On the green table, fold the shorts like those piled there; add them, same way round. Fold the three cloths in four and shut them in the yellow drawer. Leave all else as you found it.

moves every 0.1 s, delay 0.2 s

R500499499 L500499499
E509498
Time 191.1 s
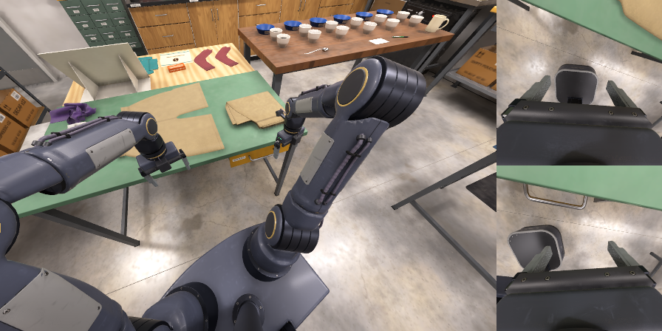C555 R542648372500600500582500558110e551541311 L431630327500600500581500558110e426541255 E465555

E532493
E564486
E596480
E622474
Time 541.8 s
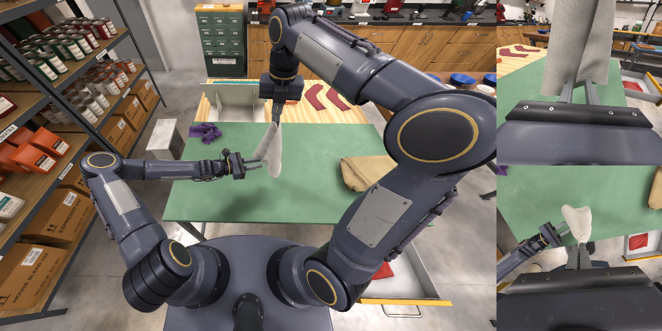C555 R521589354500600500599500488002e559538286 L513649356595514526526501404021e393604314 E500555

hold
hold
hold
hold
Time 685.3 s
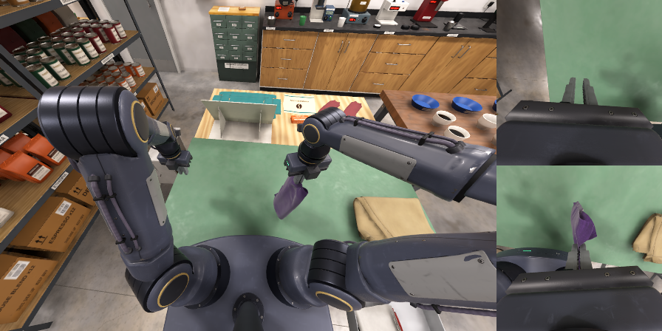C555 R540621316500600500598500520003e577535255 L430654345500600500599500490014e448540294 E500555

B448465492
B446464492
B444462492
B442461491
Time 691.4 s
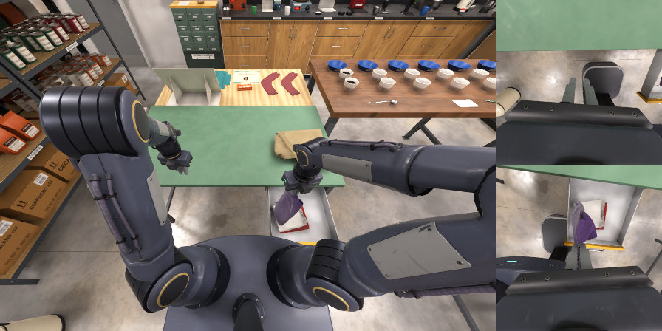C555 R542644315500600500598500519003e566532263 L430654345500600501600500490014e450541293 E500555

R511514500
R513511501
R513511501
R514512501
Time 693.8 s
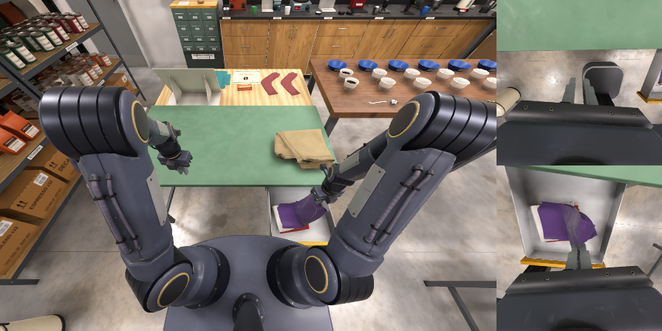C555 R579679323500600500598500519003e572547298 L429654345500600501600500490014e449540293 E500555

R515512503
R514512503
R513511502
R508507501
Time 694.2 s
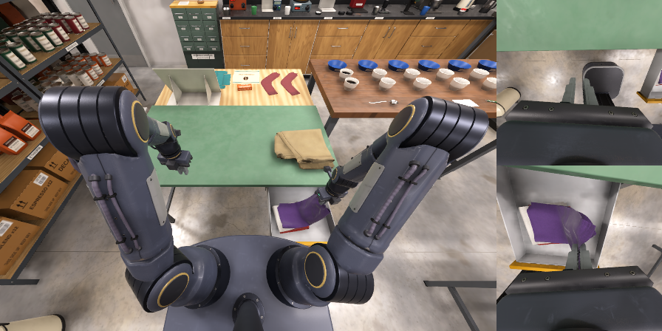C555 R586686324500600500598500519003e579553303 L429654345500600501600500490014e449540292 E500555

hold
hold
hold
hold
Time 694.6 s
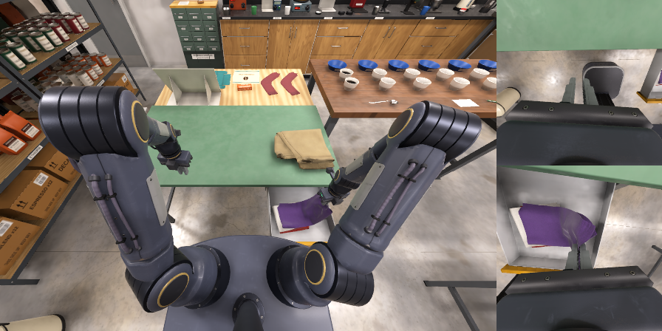C555 R589689325500600500598500519003e581555304 L429654345500600501600500490014e449540292 E500555

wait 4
R493503498500501501500
R487507498500502501500
R485508498500502500500
R484507498500502500500
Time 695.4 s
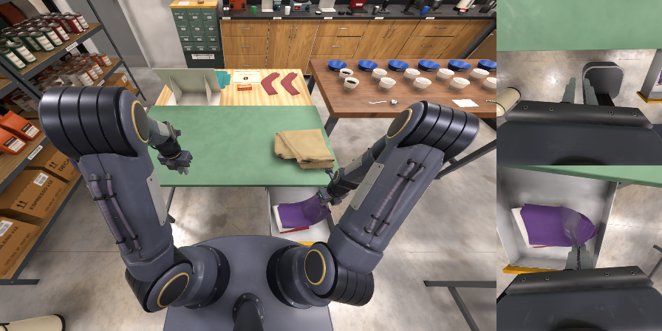C555 R587690325500600500598500518003e580555304 L429654345500600501600500490014e449540293 E500555

R484506498500502500500
R484506498500502500500
R484505498
R484505498500501500500
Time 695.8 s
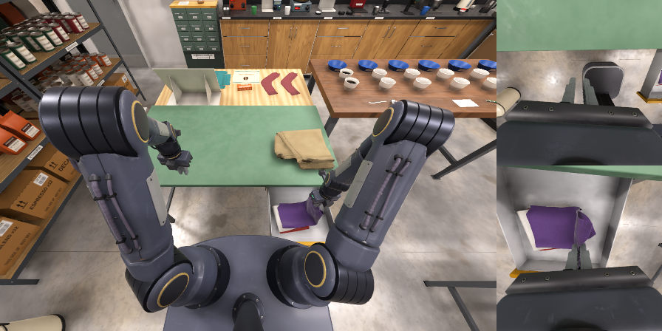C555 R580693324500600500599500515003e575558310 L429654345500600501600500490014e449540292 E500555

R483505498501502501500
R483505497
R483505498500501500500
R484505498
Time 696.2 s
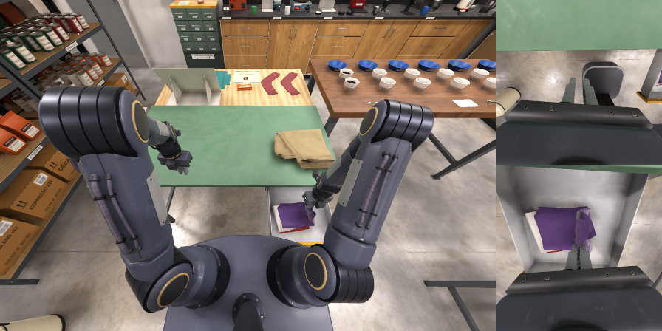C555 R573696323499600500599501513003e572559312 L429654345500600501600500490014e450540292 E500555

R485507498500501500500
R486509498
R487511498500501500500
R488511497500501500500
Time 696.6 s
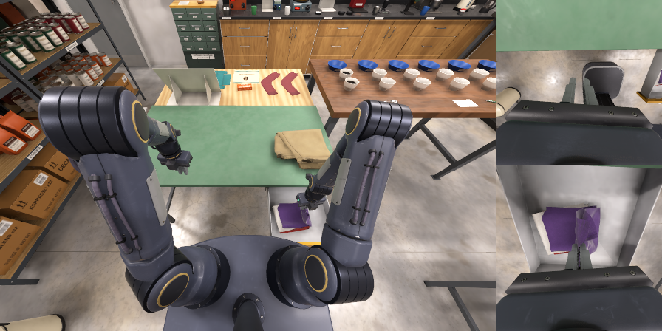C555 R566699323499600500599501511003e565563317 L429654345500600501600500490014e450540292 E500555

R488511498
R487511498
R488512498500501500500
R488512498
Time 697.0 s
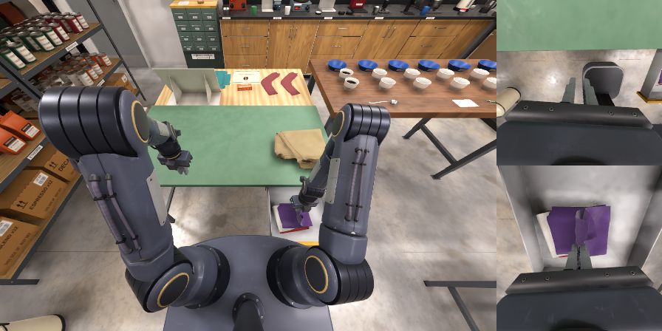C555 R561704322500600500599500511003e562567321 L429654345500600501600500490014e450540292 E500555

R488512498
R489512498
R490513498
R490514498
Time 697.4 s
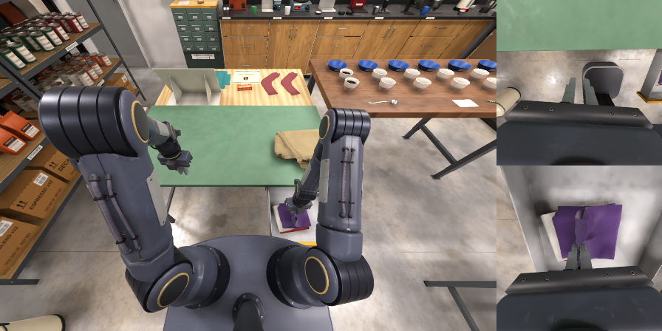C555 R556710322500600500600500510003e557572325 L430654345500600501600500490014e450540292 E500555

R491513498
R491513498
R495507499
R498502499
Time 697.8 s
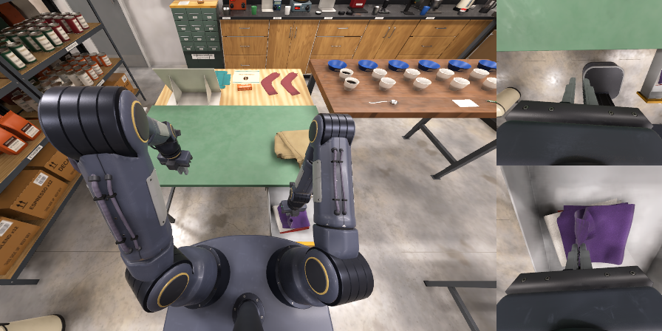C555 R551717321500600500600500510003e553580330 L430654345500600501600500490014e450540292 E500555

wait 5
R500500499
R500502499
R500504499
R500504499
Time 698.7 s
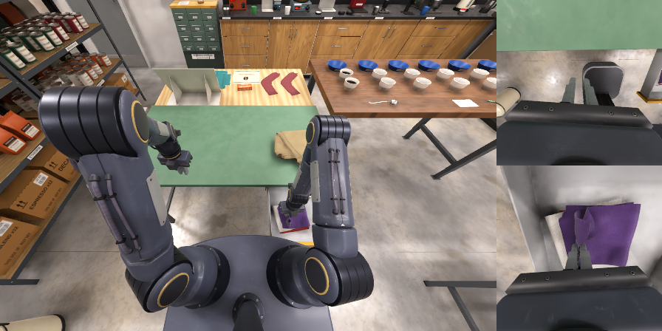C555 R551718321500600500600500510003e552582330 L430654345500600501600500490014e450540292 E500555

R500504500501501500500
R500505500
R500505499
R499504499
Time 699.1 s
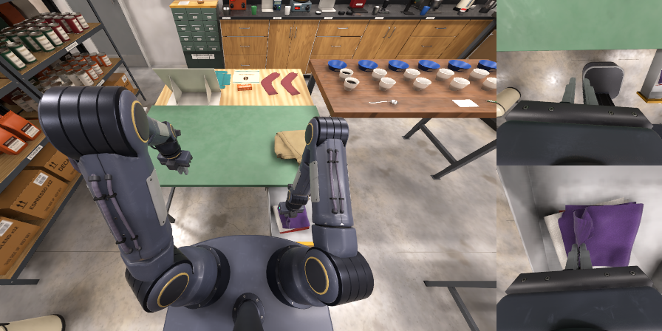C555 R551720321500600500600500509003e552584331 L430654345500600501600500490014e450540292 E500555

R499504499
R500504499
R500504499
hold
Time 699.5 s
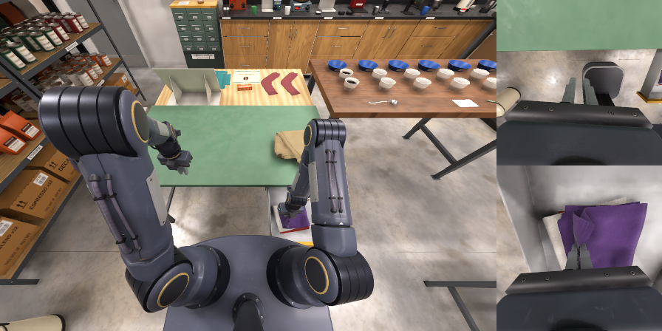C555 R550722321500600501600500509003e552586332 L430654345500600501600500490014e450540292 E500555

hold
R500499500500500500515
R500500500499500500500
hold
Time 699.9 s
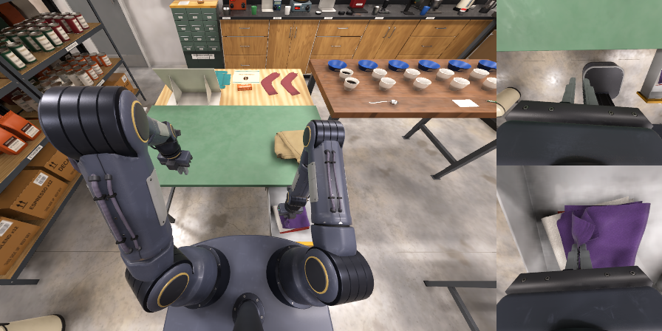C555 R550723321500600500600500509003e552587332 L430654345500600501600500490014e450540292 E500555

hold
R500499499
R499499499
R496499499
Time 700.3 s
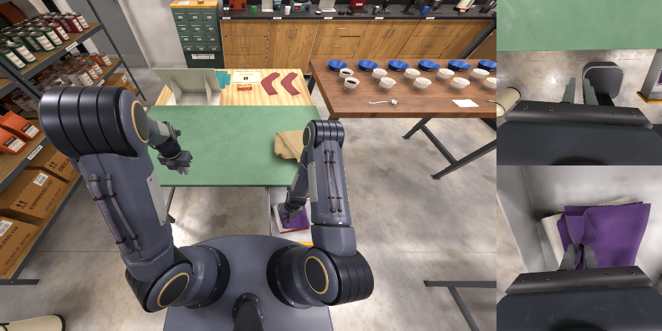C555 R550723321500600499600500509018e552587332 L430654345500600501600500490014e450540292 E500555

R493499499
R491500499
R491500498
R491499499
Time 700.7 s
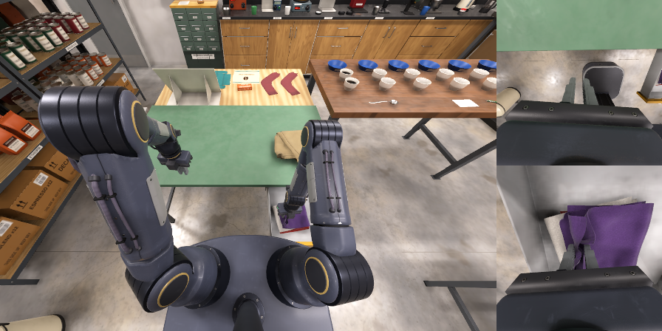C555 R549723321500600500600500509018e550587332 L430654345500600501600500490014e450540292 E500555

R491499499
R492500499
R492500498
hold
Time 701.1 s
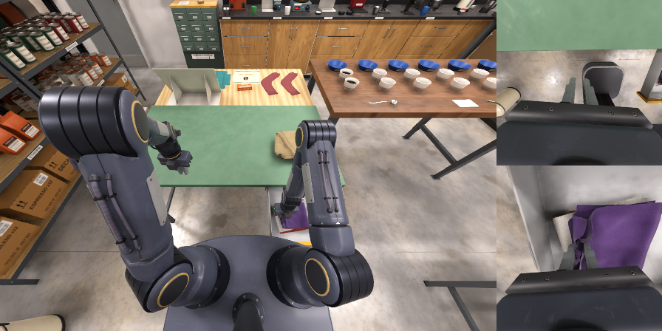C555 R544723321500600500600500509018e545587332 L430654345500600501600500490014e450540292 E500555

R498499499
hold
hold
R497500499
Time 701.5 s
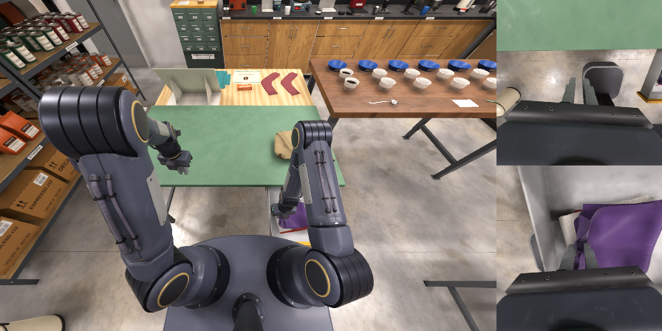C555 R542723320500600500600500509018e544587332 L430654345500600501600500490014e450540292 E500555

R494500498
R493499498
R493499497
R492500497501499500500
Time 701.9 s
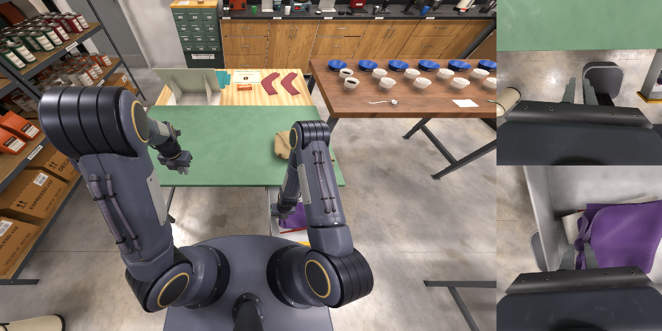C555 R541723320500600500600500509018e542587332 L430654345500600501600500490014e450540292 E500555

R493499497
R496492498
R498485498
R499482498
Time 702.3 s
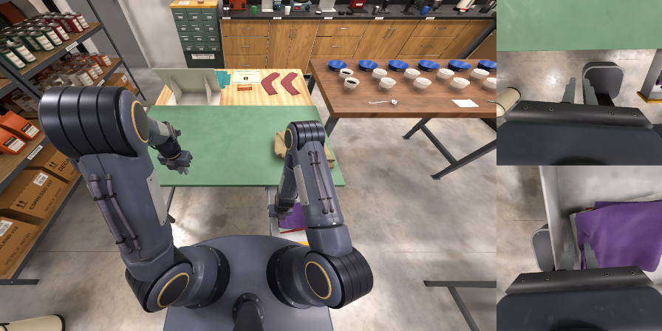C555 R538722319500600500600500510018e539587332 L430654345500600500600500490014e450540292 E500555

R501480499
R504476498500499500500
R508471496500498500500
R511467495500498500500
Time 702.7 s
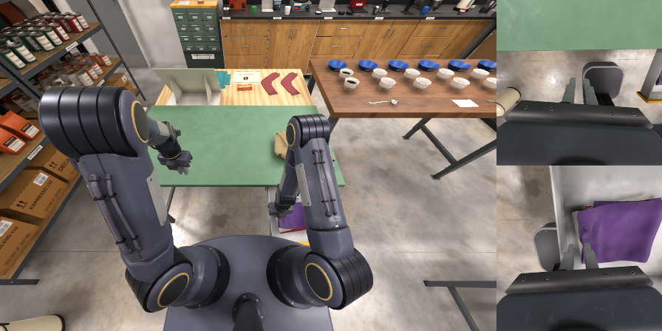C555 R537714319500600501600500510018e538579328 L430654345500600500600500490014e450540292 E500555

R513464495500497500500
R514464494500496499500
R514466494500497499500
R508480496500498500500
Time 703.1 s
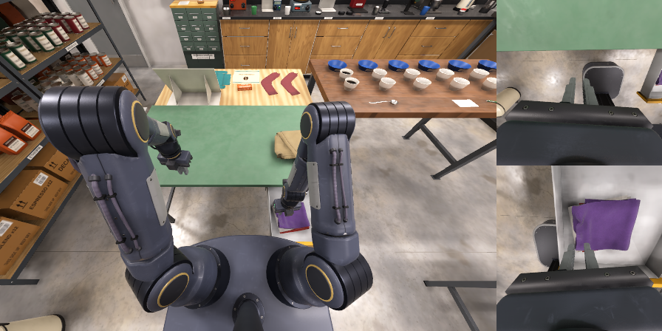C555 R542699317500600501599500514018e542564320 L430654345500600500600500490014e450540292 E500555

R503493498
hold
hold
B499501500
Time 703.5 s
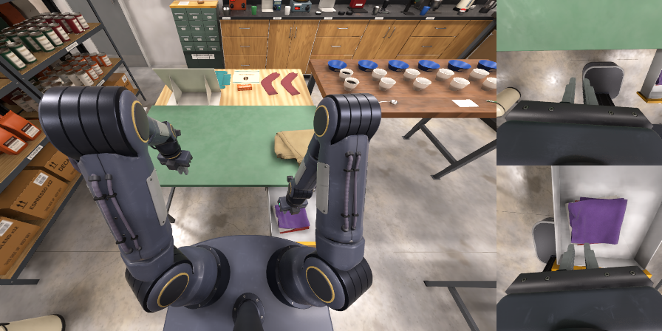C555 R545692316500600501599500517018e545555312 L430654345500600500600500490014e450540293 E500555

B494508500
B485519500
B476530500
B471536500
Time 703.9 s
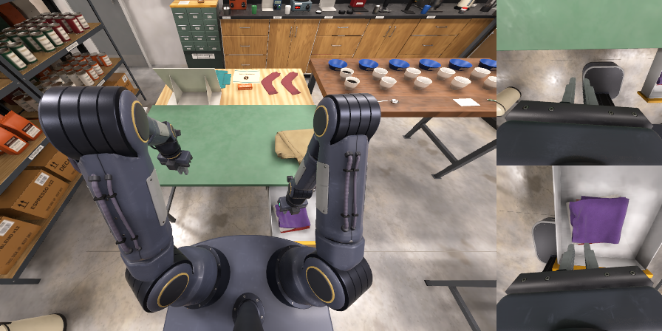C555 R544692315500600500599500517018e544555311 L429654344500600500599500490014e448540291 E500555

B472536500
B479527500
B489514500
hold
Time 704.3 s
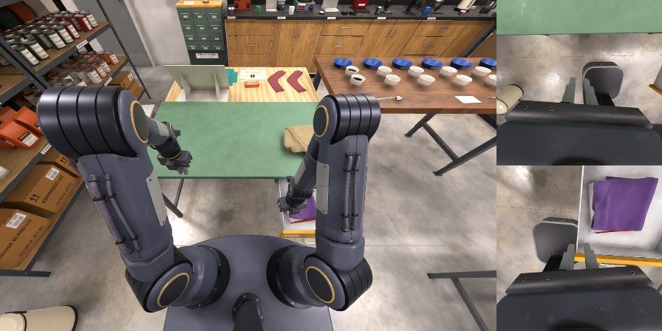C555 R546691316500600501599500517018e548555314 L430654345500600501600500490014e452540294 E500555

hold
hold
R498499498
hold
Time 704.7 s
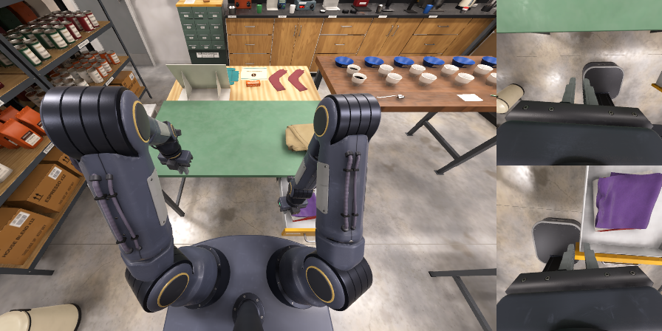C555 R545692316500600500599500516018e545555312 L430654345500600500599500490014e449541292 E500555

hold
hold
R507499495500493500497
R514499491500486500494
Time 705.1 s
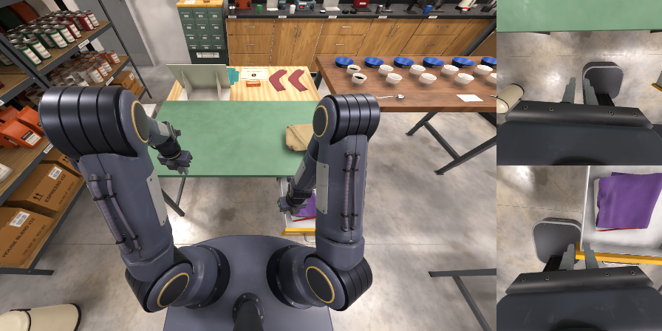C555 R545692316500600500599500517018e545555312 L430654345500600501600500490014e450540293 E500555

R516499489500484500500
R516498490500484500491
R517498490500484500500
R516499490500484500500
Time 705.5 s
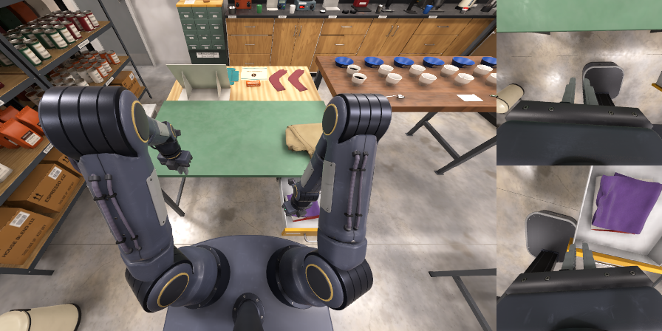C555 R552691312500600500592500539008e552555312 L430654345500600500599500490014e450540292 E500555

R516499489500483500500
R516498489500484500500
R516498490500484500500
R516499490500484500492
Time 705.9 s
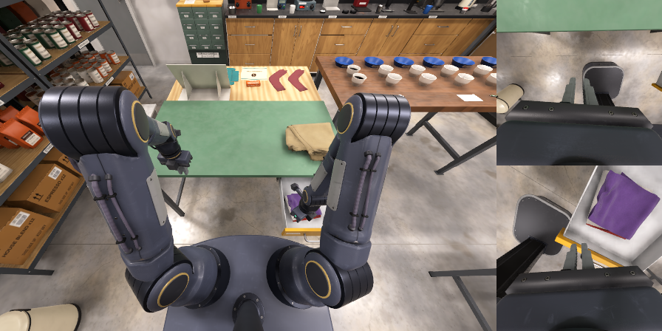C555 R558691308500600500582500558008e557554311 L429654345500600500600500490014e450540292 E500555

R516500490501485499500
R516500490502484499500
R515501490504485499500
R515503491506486498500
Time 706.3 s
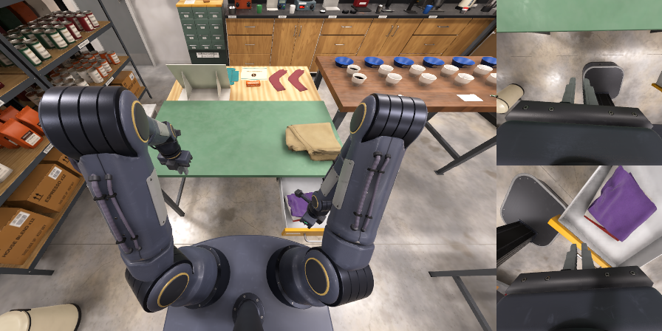C555 R565691304500600501565499576001e563554310 L429654345500600501600500490014e450540293 E500555

R514504491507486497500
R513504491507486497500
R514504492508486498500
R514504491508486498500
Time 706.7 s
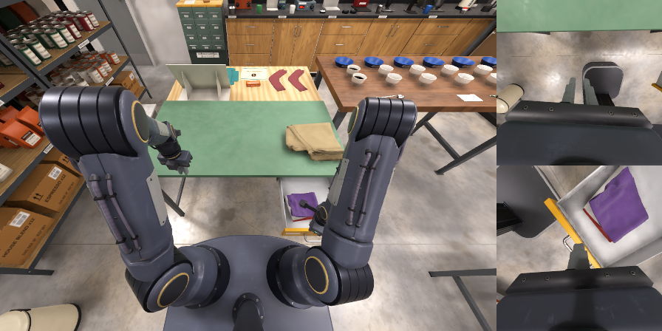C555 R572692301502600510546490588000e565558313 L429654345500600501600500490014e450540293 E500555

R514504491507485498500
R514504492507486497500
R513503492508486497500
R513503491508486498500
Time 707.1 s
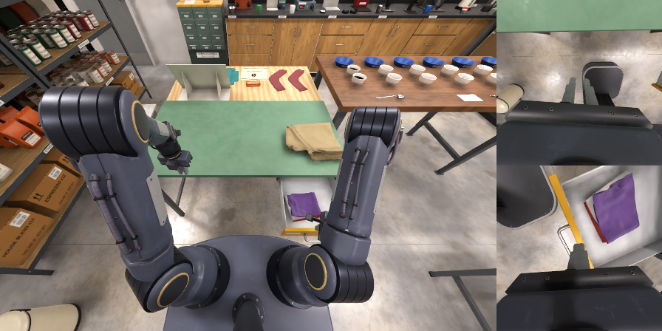C555 R578694297502598521525479595000e569567320 L429654345500600501600500490014e449540293 E500555

R513504491508487498500
R512506492507488498500
R508512496504493499500
R504518498502498500500
